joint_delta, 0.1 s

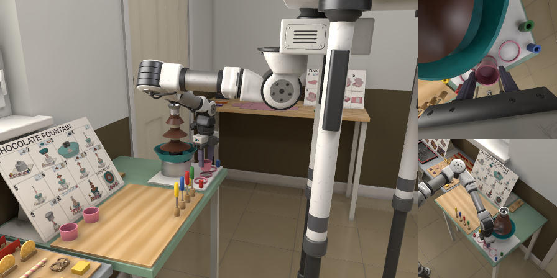R joints -9 96 114 117 96 66 -85, 536 -295 72, 0 0 -100, -38 -92 -1, 48. Torso joints 675. Base. Camera 176 947 562, 26 -92 -29, -96 -27 0

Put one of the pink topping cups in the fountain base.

R502493508497509496498487
